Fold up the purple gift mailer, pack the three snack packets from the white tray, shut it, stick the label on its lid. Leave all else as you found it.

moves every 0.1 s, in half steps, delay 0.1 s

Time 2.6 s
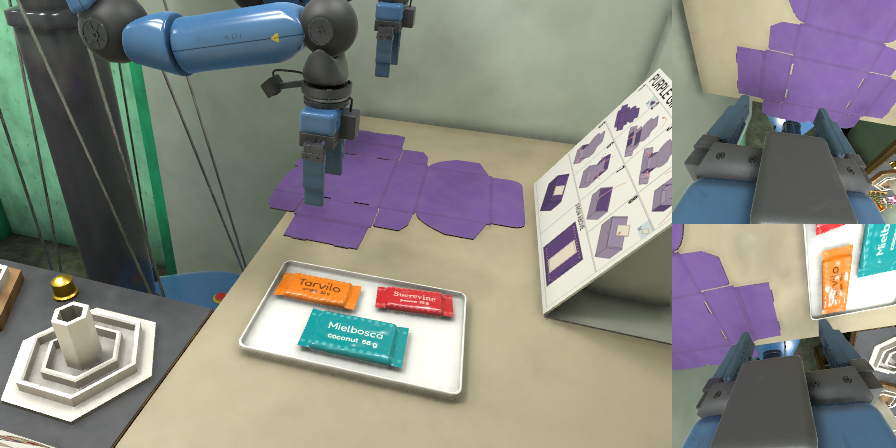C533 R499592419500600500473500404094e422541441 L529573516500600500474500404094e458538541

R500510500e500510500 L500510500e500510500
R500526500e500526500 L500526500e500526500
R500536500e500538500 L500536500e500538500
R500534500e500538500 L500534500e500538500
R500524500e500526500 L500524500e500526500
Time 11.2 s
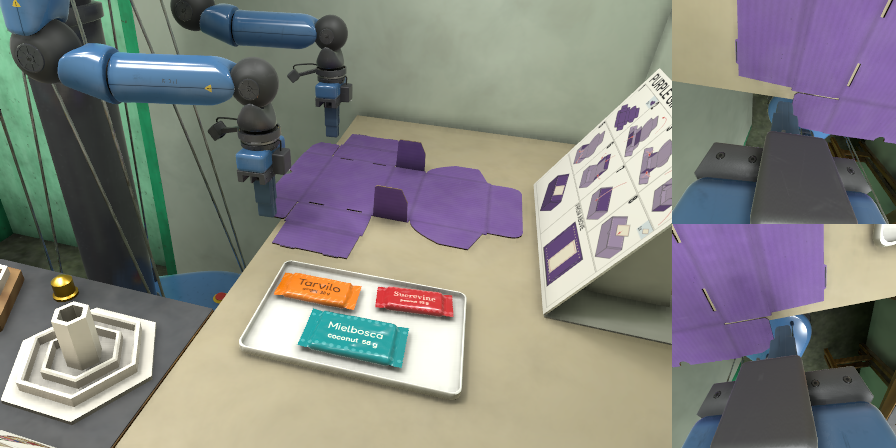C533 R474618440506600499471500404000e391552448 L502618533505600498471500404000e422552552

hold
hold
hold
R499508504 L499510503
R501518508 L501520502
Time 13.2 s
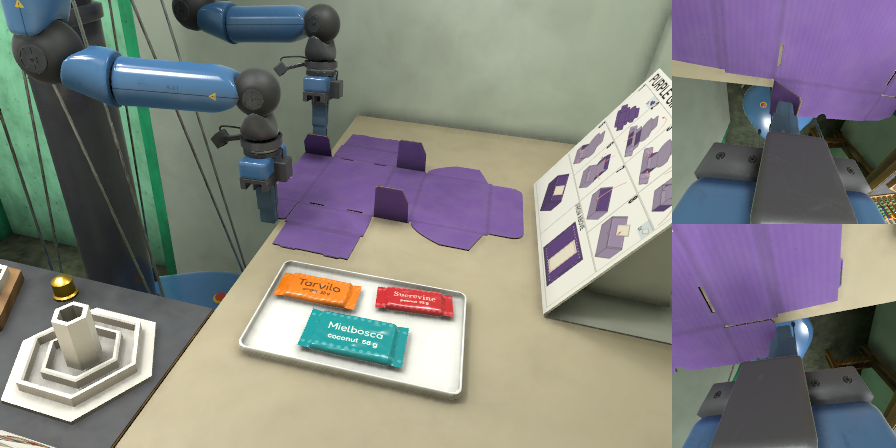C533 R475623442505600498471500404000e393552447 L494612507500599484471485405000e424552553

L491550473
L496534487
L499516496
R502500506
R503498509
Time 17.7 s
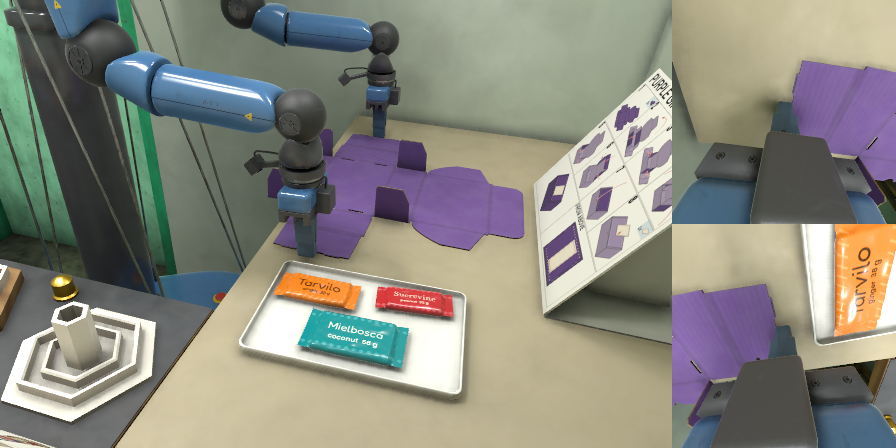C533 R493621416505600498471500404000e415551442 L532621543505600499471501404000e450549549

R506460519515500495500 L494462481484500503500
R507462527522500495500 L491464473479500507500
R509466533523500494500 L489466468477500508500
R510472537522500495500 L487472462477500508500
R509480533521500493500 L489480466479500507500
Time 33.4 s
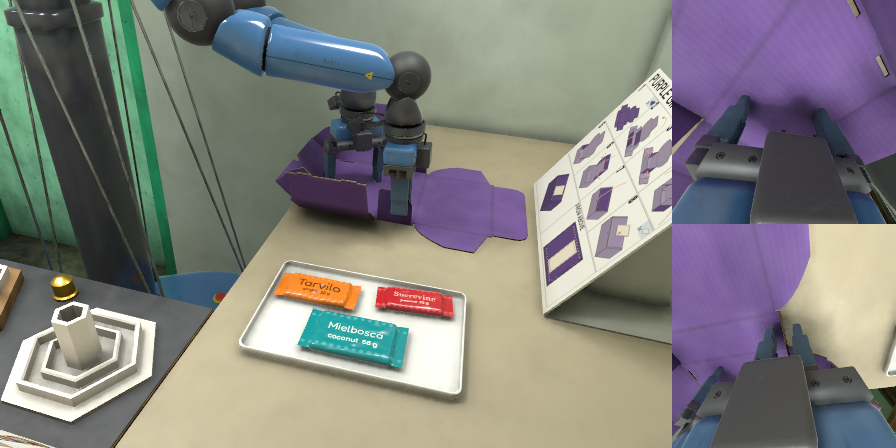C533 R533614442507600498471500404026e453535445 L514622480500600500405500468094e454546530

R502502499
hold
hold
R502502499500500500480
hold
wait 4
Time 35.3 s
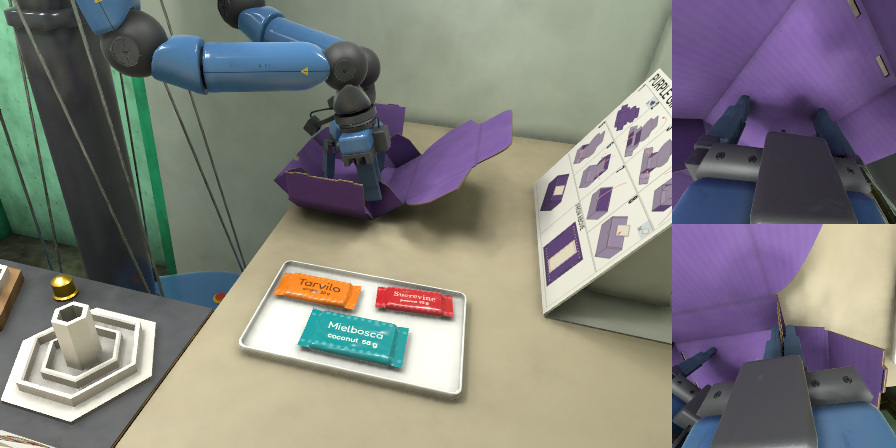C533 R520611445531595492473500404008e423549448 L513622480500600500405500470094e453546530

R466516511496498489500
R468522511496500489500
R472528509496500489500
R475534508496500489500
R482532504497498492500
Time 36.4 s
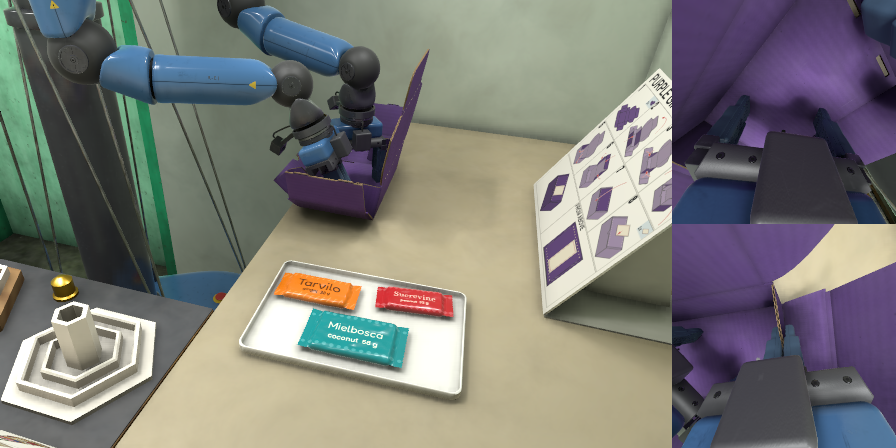C533 R511616449546588488473500404007e406552448 L513622480500600500405500470094e454546530

L500484506500500500500
R504512499 L497446509501516497500
L489416518502534493500
L477416537501542491500
L468430557502544493500
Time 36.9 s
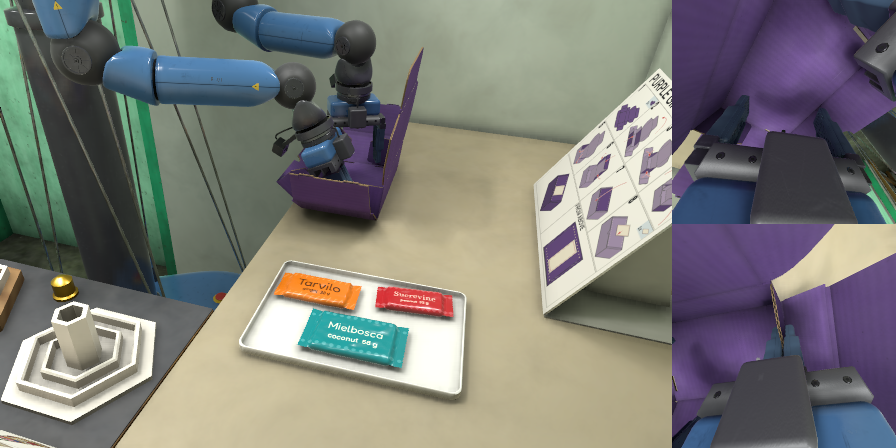C533 R512616448546588488473500404007e406552448 L511606485505600499401504490094e446549536

L468454576500542494500
L475474584500540494500
L488488578503534495500
L498496564503528495500
L504500537501516497500
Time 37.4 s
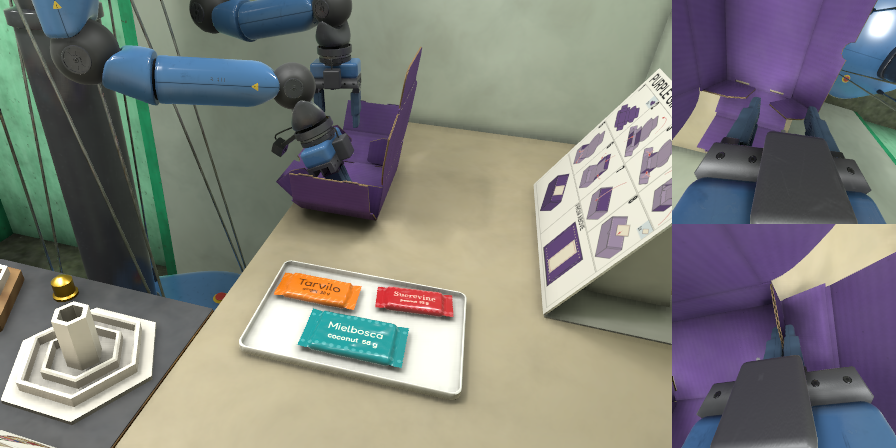C533 R511616448545588488473500404007e406552448 L505599504510600497403510522065e434552547

hold
L500500500
hold
L500502500
L500512500
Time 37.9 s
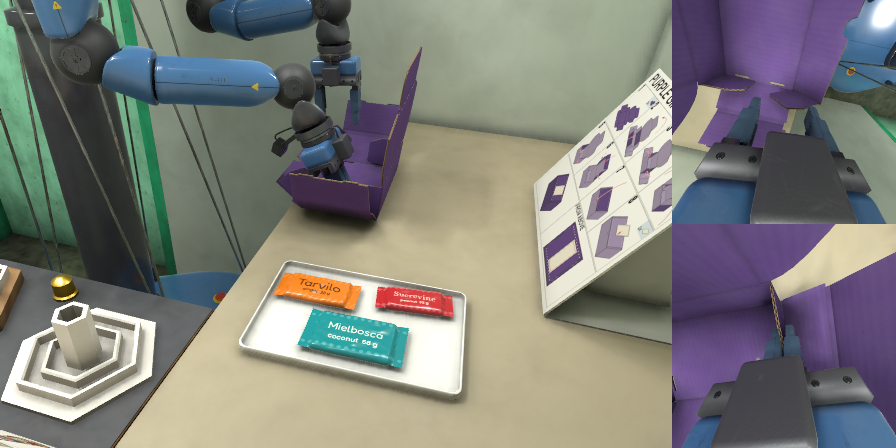C533 R511617448545588488473500404007e406552448 L506599507510599497404510527065e432552549

L502520499500498500500
L504520499
L508514497
L517506494
L531504492501500502500
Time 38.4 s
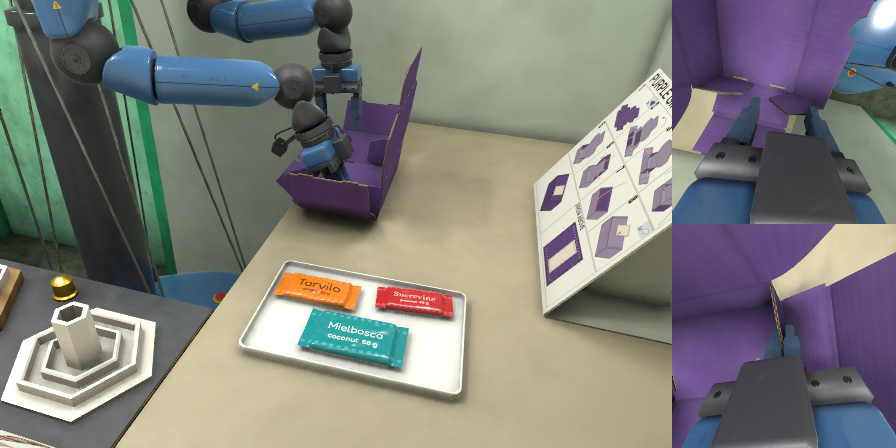C533 R511617448545588488473500404007e406552448 L507602506510599497404510526065e433552548

L537508492501500504500
L537512492502500506500
L535516491503500508500
L533518491503500508500
L532522494500500506500
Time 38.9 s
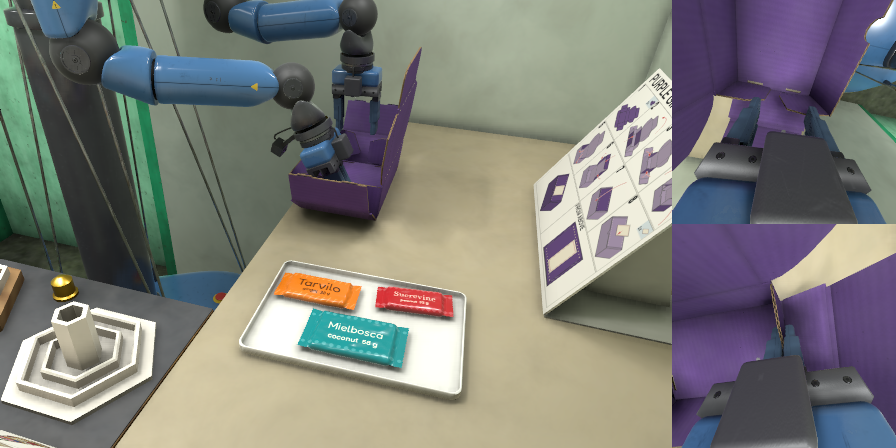C533 R511617448545588488473500404007e406552448 L517603503503600499404503526064e445550541

L530522494500500506500
L520522496
L512522498
hold
hold
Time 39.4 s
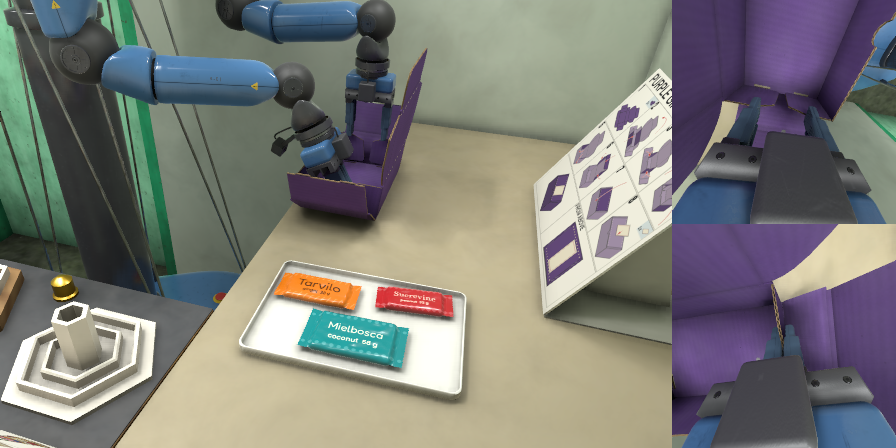C533 R511616448546588488473500404007e407552448 L521605503500600499404500526064e451548539

hold
R501506502501500502509 L503522501500500500492
hold
hold
R500504500
R502502499
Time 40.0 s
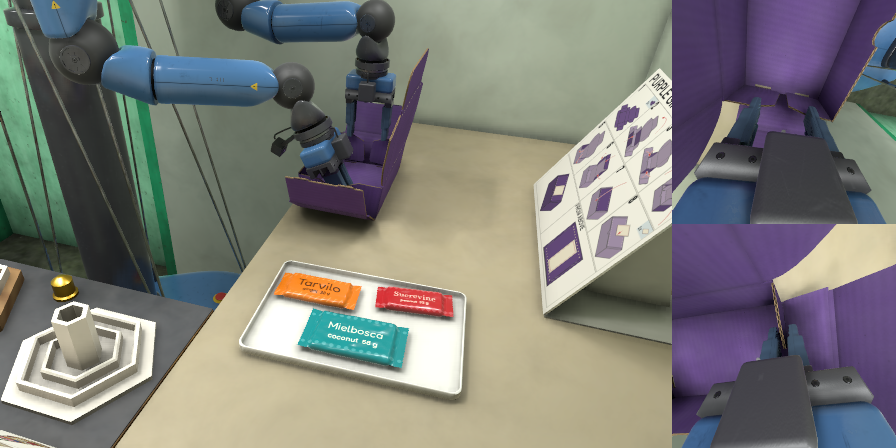C533 R511616448545588488473500404016e407552448 L521605503501600499404501527061e450549539

R503492501501500502500
R498460501501500510500
R494428500504500520500
R493412498506500523500
R491410497506500525500
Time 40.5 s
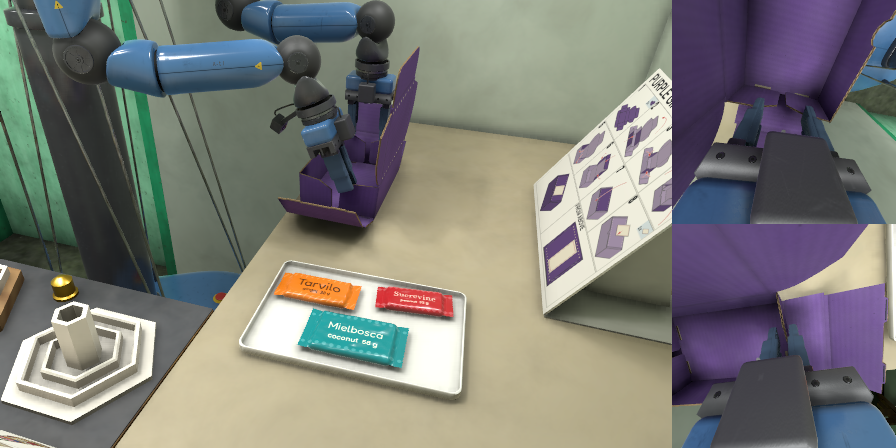C533 R509602448535593490474500404016e410552448 L521606503500600499404501527055e450549539

R488412496506500525500
R488418496506500523500
R494450496
R501484497502500506500
hold
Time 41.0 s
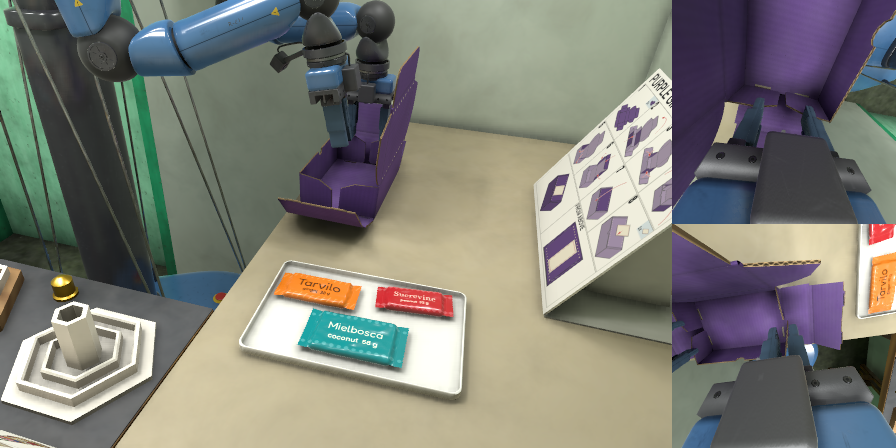C533 R506586447521598494474500404016e417550448 L521606503500600499404501527055e450549539

hold
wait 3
R506502500
hold
hold
hold
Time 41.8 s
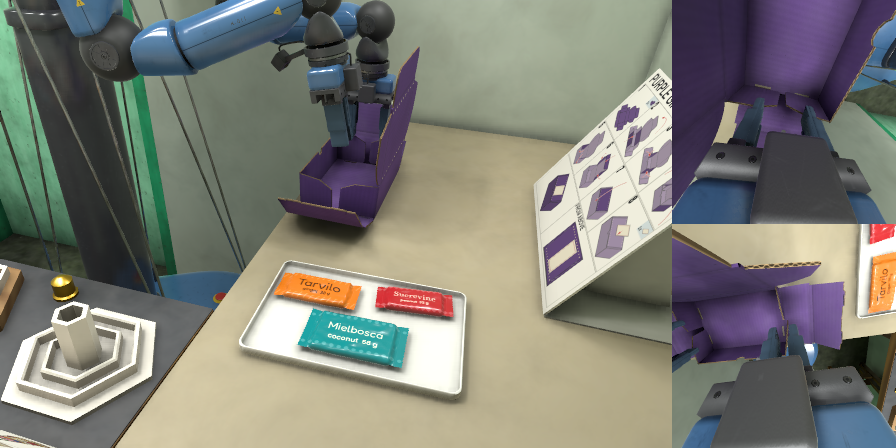C533 R506586448520598495474500404016e418550448 L521606503500600499404501527055e450549539

R490510463504500501538
R478518427509502501500
R474524414511504503500
R474524414511502503500
R472524416511502501500
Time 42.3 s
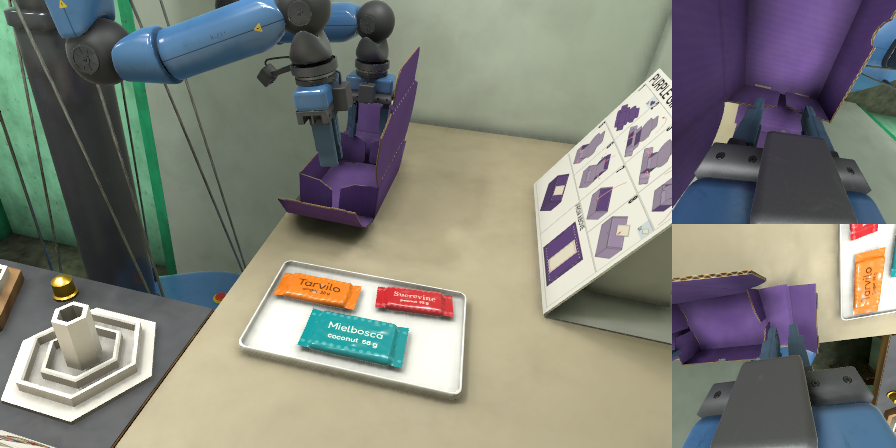C533 R501589432519598501472507404021e414551445 L521606503500600499404501527055e450549539

R472522416511504501500
R473522418511502503500
R476526420511502503500
R481544430515502499500
R487560449516502497500
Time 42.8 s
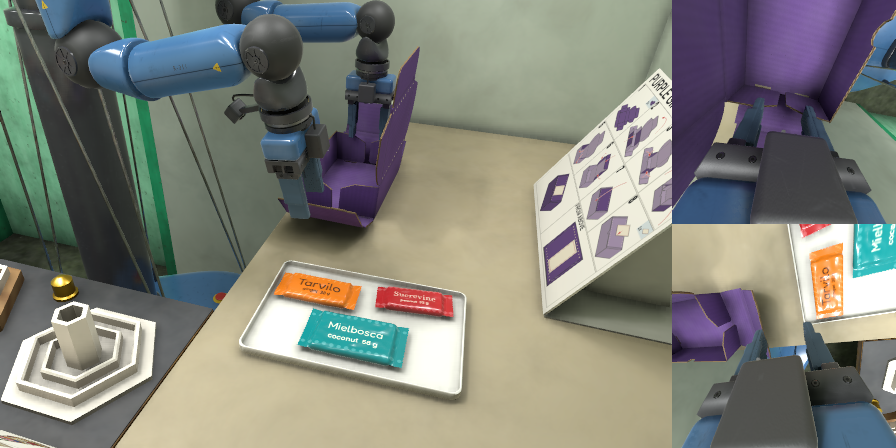C533 R492598408519597515470520407054e413551439 L521606503500600499404501527055e450549539

R497566484513500496500
R508560518509500497500
R517544545513500496500
R522528560521500493500
R523518562528502491500
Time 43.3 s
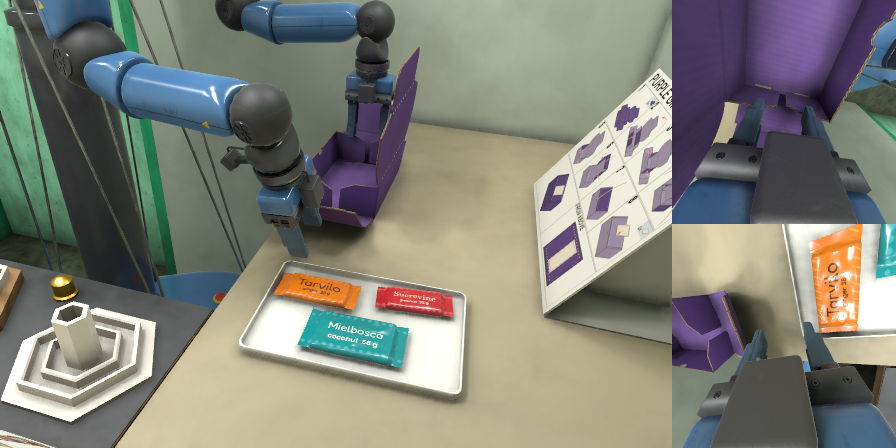C533 R493611412523593527472533410054e413551438 L521606503500600499404501526055e450549539

R522508560532500489500
R520492554527500491500
R520480554520500496500
R521472556512500498500 L501516502501500502500
R521468556504500499500
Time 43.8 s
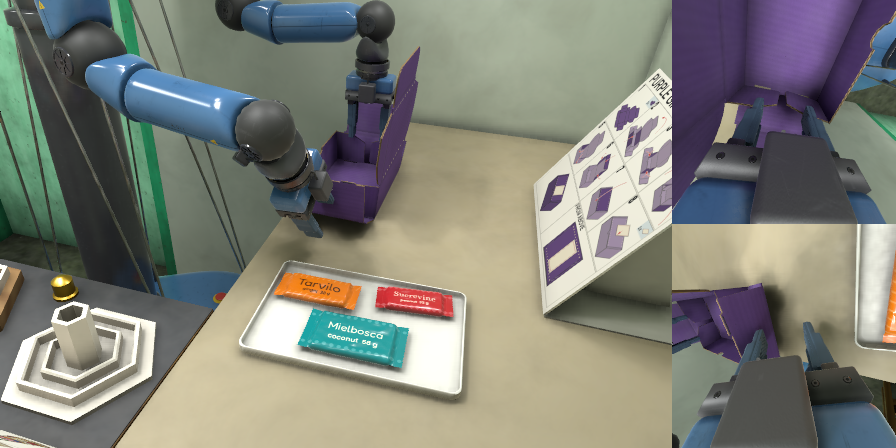C533 R498609428530582548474555421053e413551439 L521605502500600500404500526056e450549539

R521476558
R523486562
R523498562494504496500 L501516502
R523506558487508492500
R523510549478510490500
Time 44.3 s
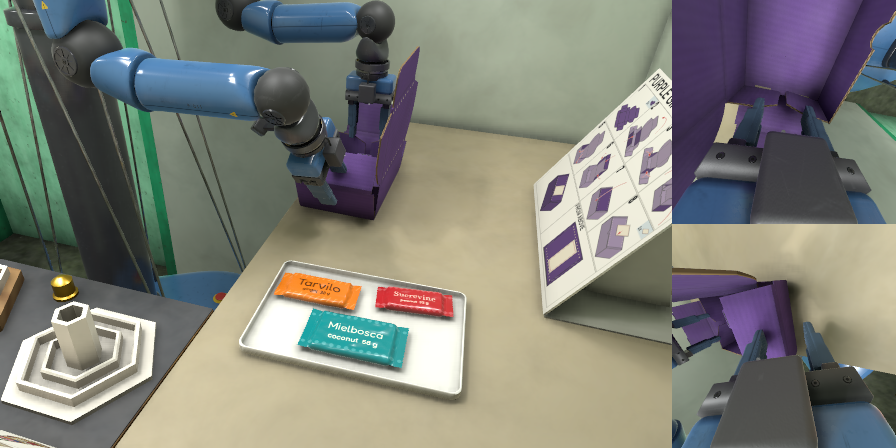C533 R505604446535583544474554420054e408552444 L521606502501600499404501526055e450549539

R521510539471510489500
R518508528467510490500
R515508518465508490500
R515510512465506489500
R511512509467506488500
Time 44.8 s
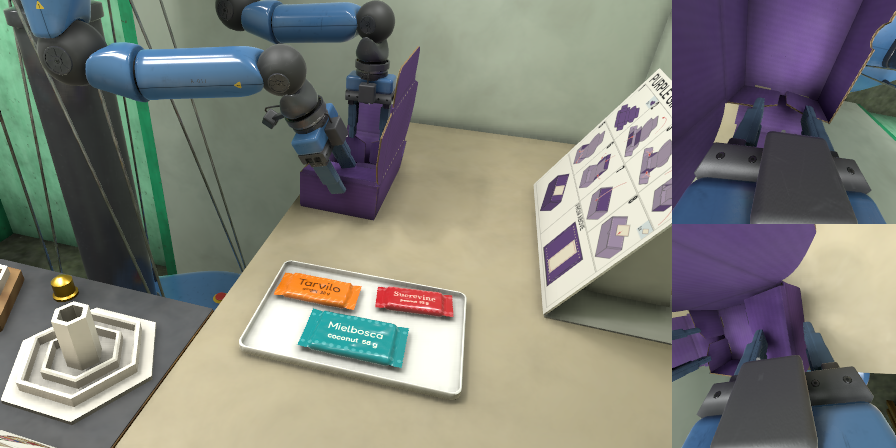C533 R508606453545587518471533410054e403552447 L521606502501600499404501526055e450549539

R510512505467506490500
R509514503468504492500
R507514502472502490500
R504514501475502489500
R502514499480502490500
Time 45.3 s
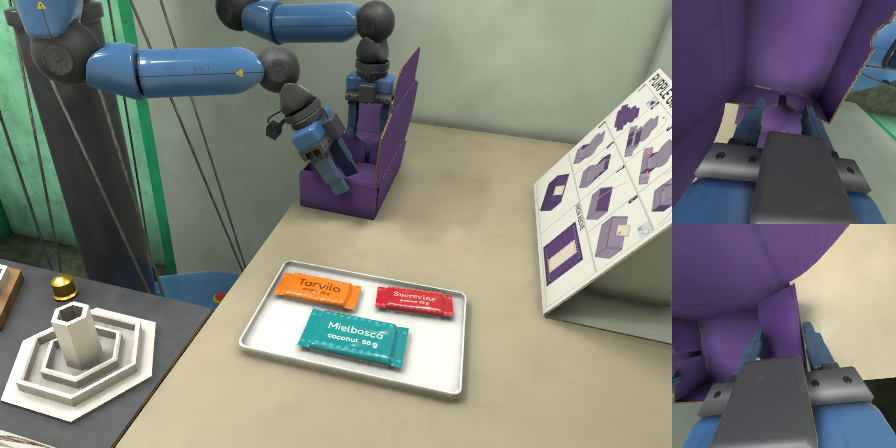C533 R510609454556582488470507405054e399552447 L521606502501600499404501526055e450549539

R502514499482500491500
R504510501488500496500
hold
R504502499500500500500
hold
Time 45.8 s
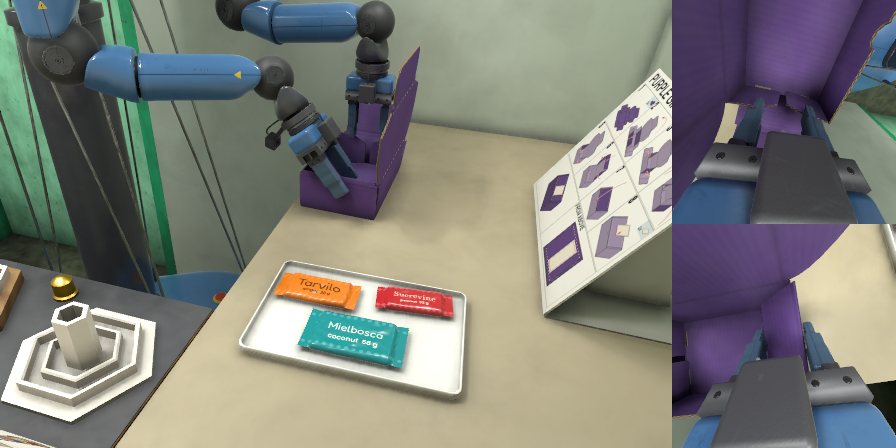C533 R510611454559579481470500405054e399552447 L521606502501600499404501526055e450549539

hold
hold
R501504496496500501490
R499508492494500500490
R499510490492500501490
R498510488492500501500
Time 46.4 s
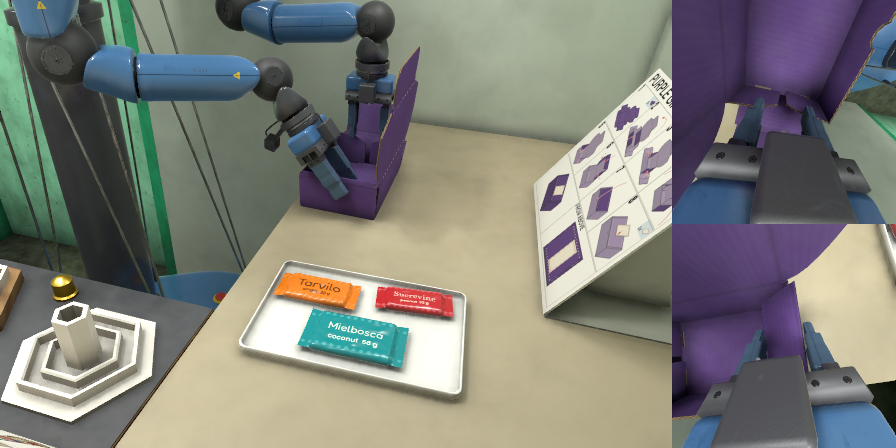C533 R509611453559578479470498405054e398552447 L521606502501600499404501526055e450549539

R498510486492500503463
R497510484492500503500
R499508485492502501500
R498510486492502501500
R499514490
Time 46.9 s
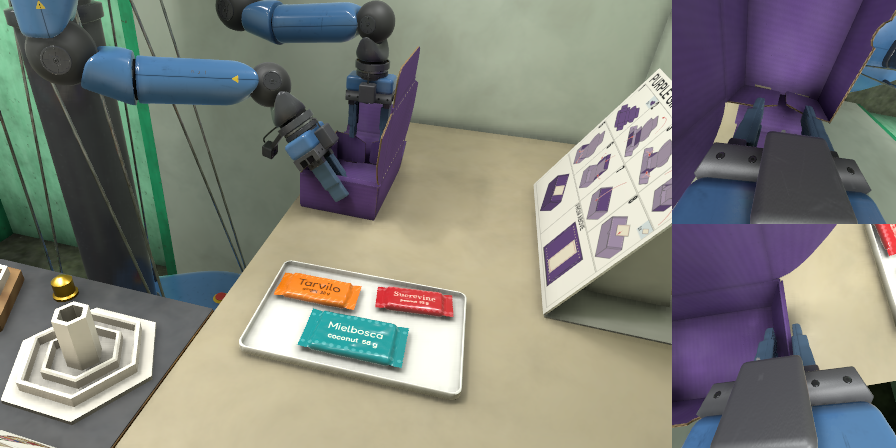C533 R509613450559576474470492405021e398552446 L521606502501600499404501526055e450549539

R499516492
R499518492
R499520492
R499522490
R499520490
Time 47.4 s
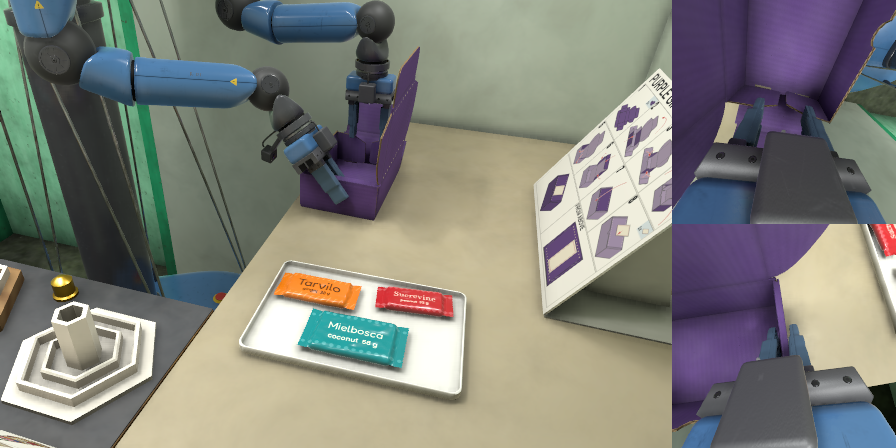C533 R508614449560576474470491405017e398552446 L521606502501600499404501526055e450549539

R497520492
R497520492
R497520492
R497522492
R498526494
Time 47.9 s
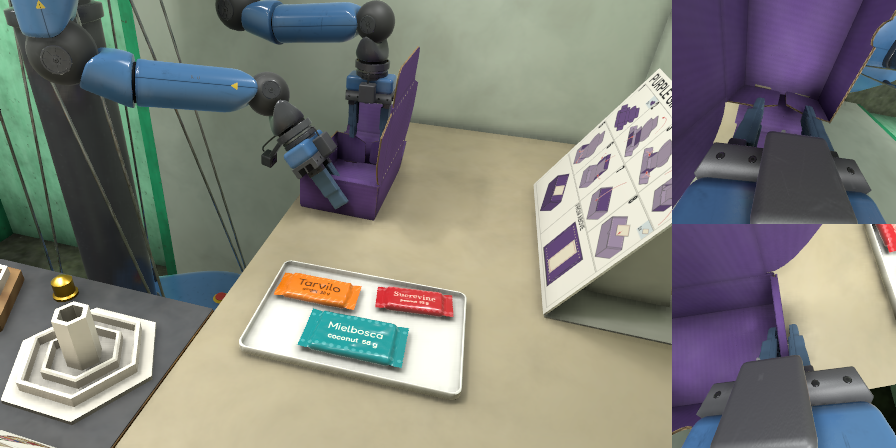C533 R508616449560576473469491405017e399552447 L521606503501600499404501526055e450548539

R500530494
R500534494
R500536494
R500536494
hold
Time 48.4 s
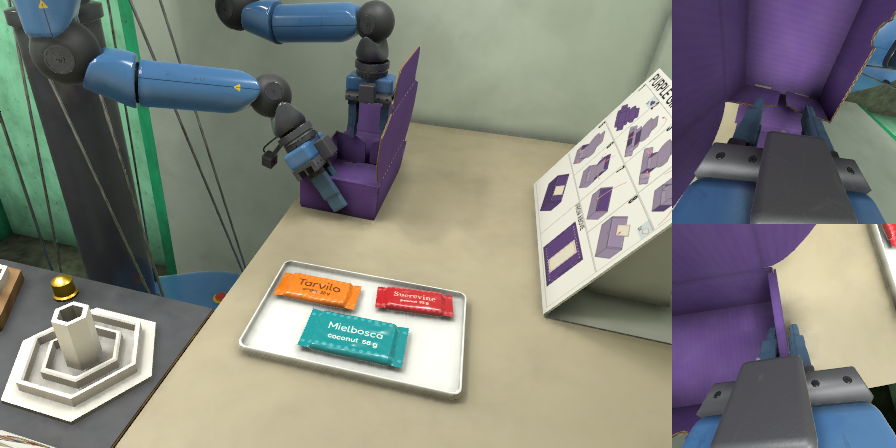C533 R508618449557577473469490405017e400552447 L521606503501600499404501526055e451548539

R502530493496498495507
hold
hold
hold
hold
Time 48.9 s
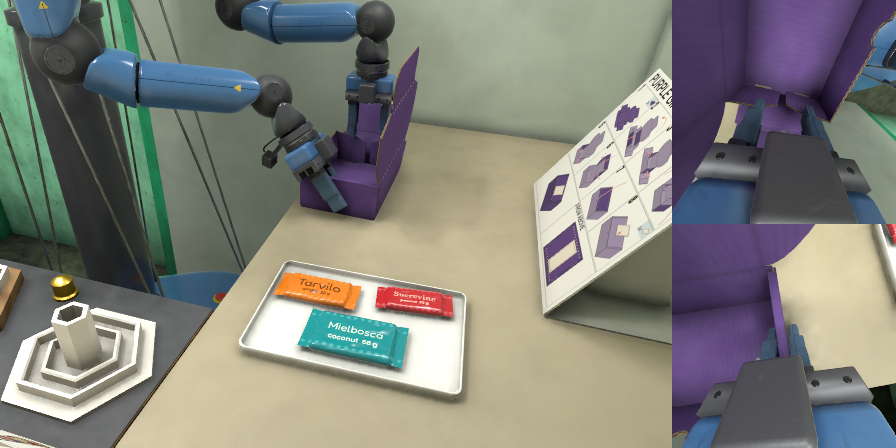C533 R508618449557578474469491405017e400552447 L521606503501600500404501526055e451548539

hold
R504514499508498491510 L500496500
R506498504515498489500 L500476500501494502500
R504496501509500489500 L504466501497472499500
R504498499 L503468503492448496500
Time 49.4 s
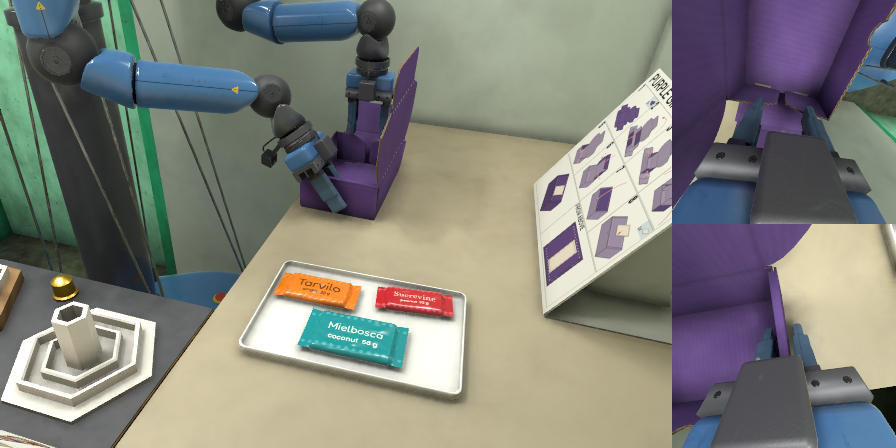C533 R508617450559578480469499405027e397552446 L521602503500600500402500521056e450549539

L501474504490436495500
R500502500501500496491 L501476504492434494500
L504478505492436496500
L504478505491436497500
L503476503490434495500
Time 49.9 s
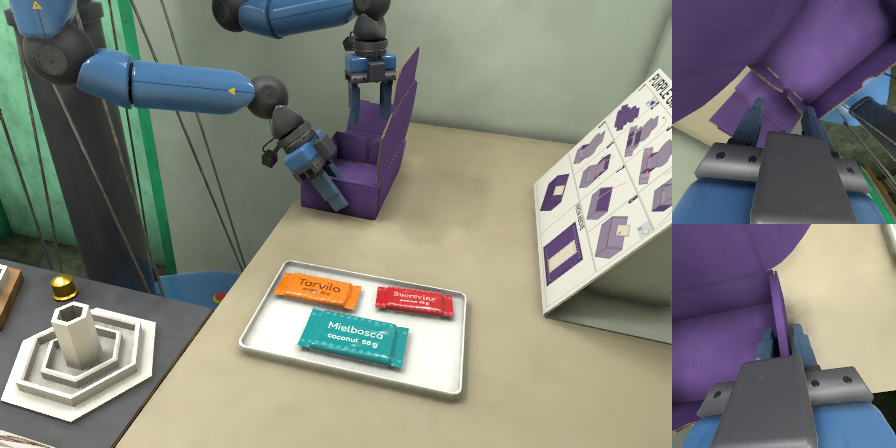C533 R509617450561577481469500405027e397552446 L522596504506600494405504468056e447550541

L503476503492434494500
L503478503492436496500
L503478503492436496500
L503476503492434494500
L501478504492440494500
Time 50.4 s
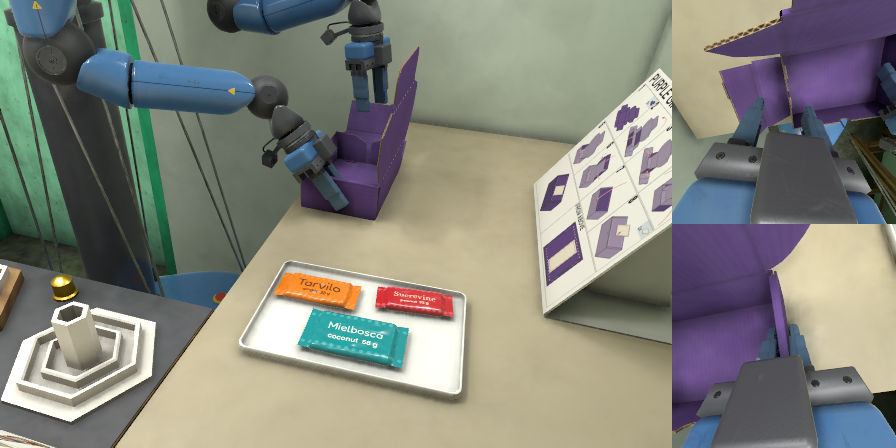C533 R509617450561577480469500405018e397552446 L523589505515599492443503418056e444550543

L501488502495464497500
L502498499498488501500
L502500499
hold
R499504498500500500482 L502500506
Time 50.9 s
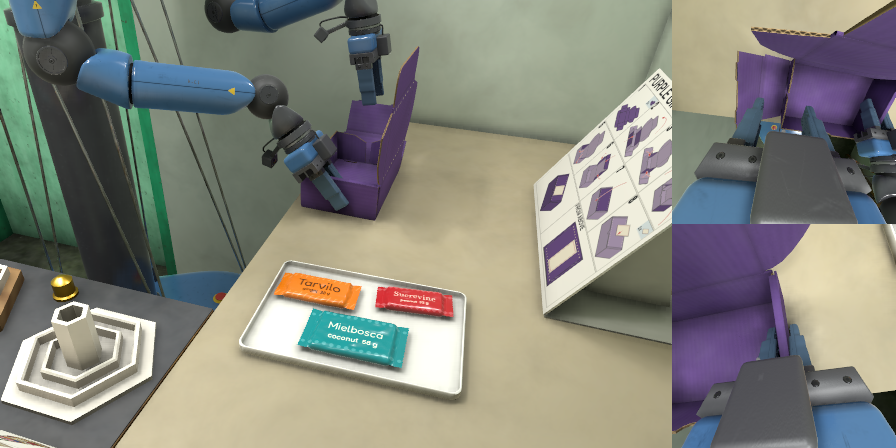C533 R509617450561577480469500405018e397552446 L523586505520598494470500405056e443551543

L512502536495500504500
R500502500 L521504571490500508500
L526504584488500508500
L526504586489500510500
L526504586490500509500
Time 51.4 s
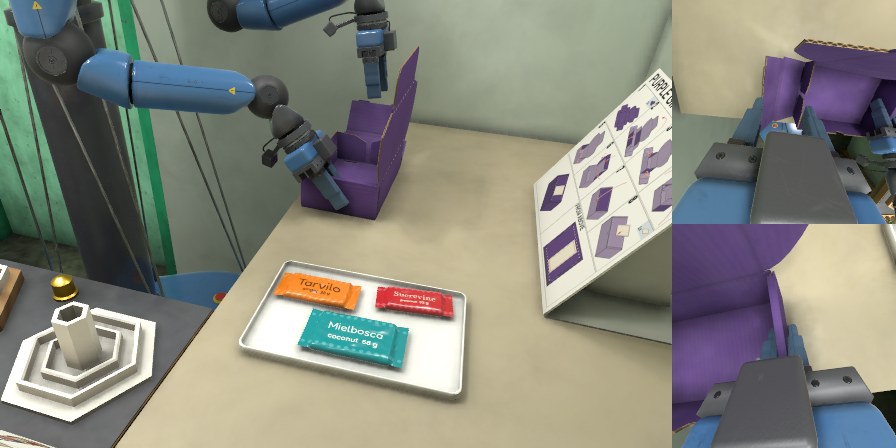C533 R509617450561577481469500405014e397552446 L528586521514598486470491405056e446550547

R500504500499500498500 L525508582490498509500
L521522571484498509500
L519538557478500509500
L510558530475500508500
L501570504477500508500
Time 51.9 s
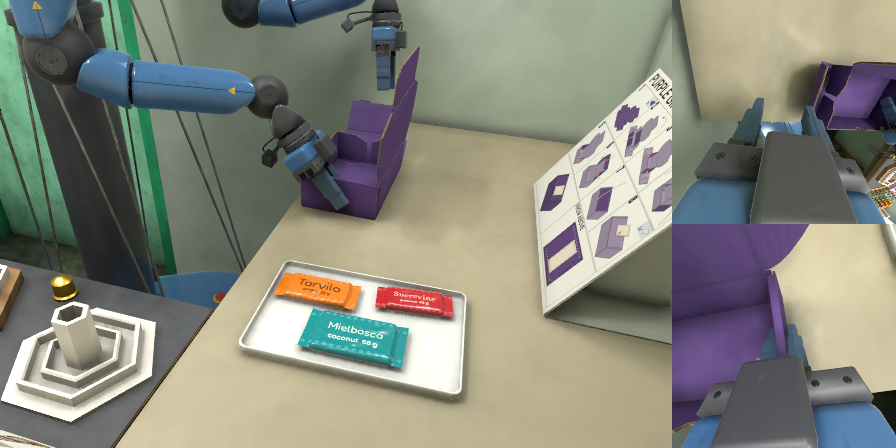C533 R509617450561577481469500405013e397552446 L534593540505595470472472408056e452549553

L495570485483500506500
L493560473484500503500
L486538458482500504500
L483516449481500506500
L484500444481498506500
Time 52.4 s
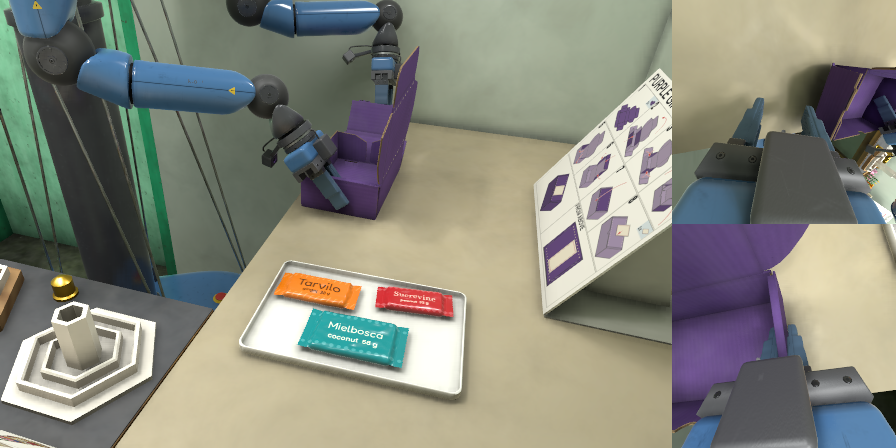C533 R509617450561577481469500405013e397552446 L532608534500589454473456414056e453549553

L484490444480500504500
L484484444487500504500
L485480448
L485484448
L484490446499500498500
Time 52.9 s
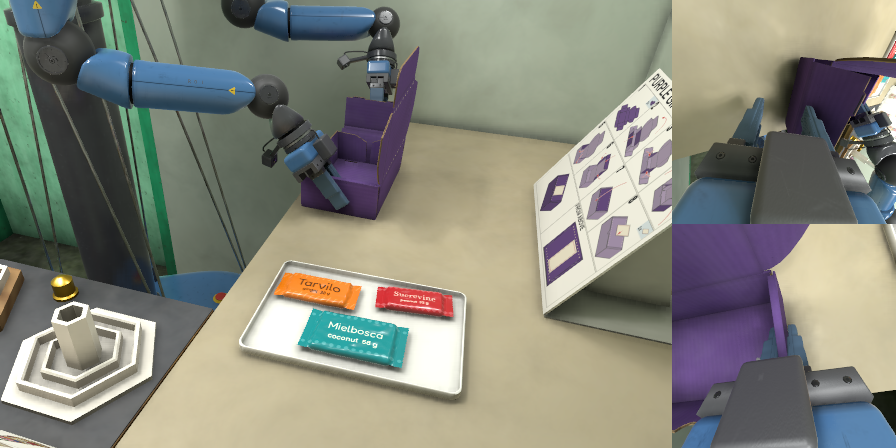C533 R509617450561577481469500405013e397552446 L527604518497582443476444421056e449550550

L487498447501496491500
L487506449504492486500
L491508453510490480500
L493506458517490473500
L495510466520490472500
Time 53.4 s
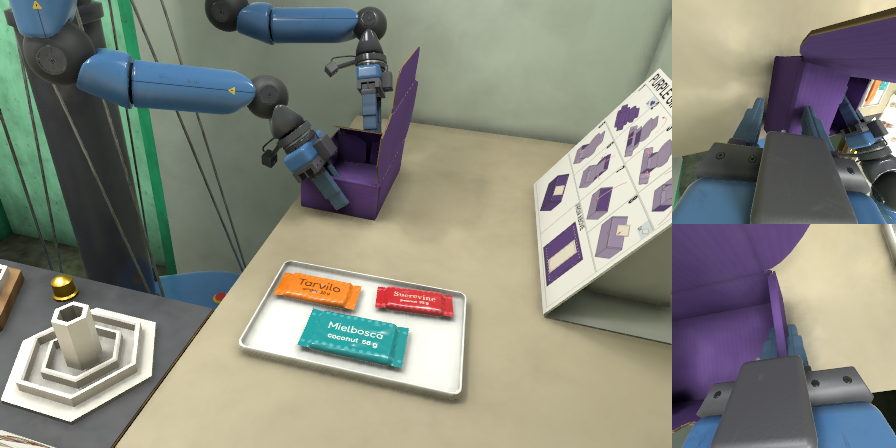C533 R509617450561577480469500405013e397552446 L524604505508584447475450417055e440551549

R500504500 L498510475520492472500
L501508483520492472500
L503510489522494472500
L504512492522496472500
L504512494521496474500
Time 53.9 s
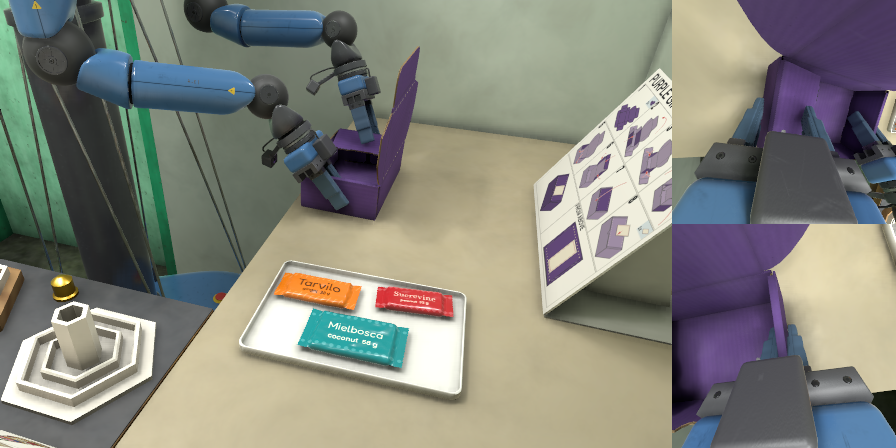C533 R509617450561577480469500405013e397552446 L523606498538587467471477407056e428552551

L503514497517496475500
L501514497514498479500
L500514500513500481500
L501514502511500482497
hold
